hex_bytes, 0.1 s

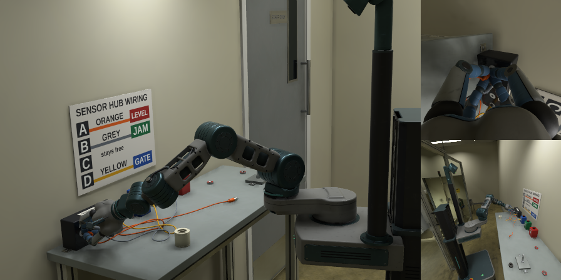R -399 620 1532, -70 53 47, 7 -60 79, 5, tips 0 -17 155, 9 0 157, 0 7 158, -19 0 156. Base. Camera 683, -1 22 97, 100 4 0

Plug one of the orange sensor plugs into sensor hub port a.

80A81281E800800800FFF800800800800800800800800800800800800800800800
